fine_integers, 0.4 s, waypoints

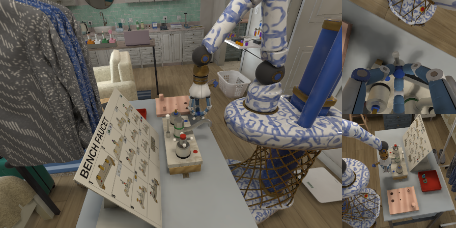R 367 76 107, 0 0 -100, -9 100 0, 17, tips 0 -16 146, 14 8 146, -14 8 146. Base. Camera 446 729 536, 6 -83 -56, -100 -4 -4
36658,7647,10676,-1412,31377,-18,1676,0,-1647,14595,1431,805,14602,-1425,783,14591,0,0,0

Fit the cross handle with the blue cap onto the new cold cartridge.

42825,8227,17060,4359,31099,-18,185,0,-943,14286,436,210,14109,-433,291,14089,17,-10,1
